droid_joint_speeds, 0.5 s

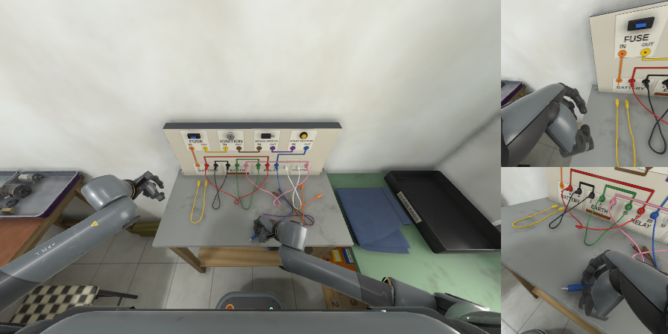R joints 5 44 -63 116 4 -47 76, 370 -28 2, -20 37 -91, 98 15 -15, 0, tips 16 39 106, 25 54 108, 6 44 67, -13 40 59. L joints -20 70 -10 132 28 -56 91, 470 330 167, 13 -36 -92, -81 -57 11, 10, tips 17 -28 108, 26 -65 109, 6 -44 75, -13 -40 67. Torso joints 747. Base. Head 0 49. Camera 129 0 699, 66 0 -75, 0 -100 0

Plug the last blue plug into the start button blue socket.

[-0.03, 0.05, 0.23, 0.30, 0.06, -0.46, 0.34, 1.00, -0.001, -0.008, 0.004, 0.002, 0.007, 0.006, 0.000, 0.002, -0.006, 0.000, 0.006, -0.002, 0.00, 0.00, 0.00, 0.00, 0.00, 0.00, 0.00, 0.89, 0.000, 0.000, 0.000, 0.000, 0.000, 0.000, 0.000, 0.000, 0.000, 0.000, 0.000, 0.000, 0.000, 0.000, 0.000, 0.000, 0.00, 0.00]
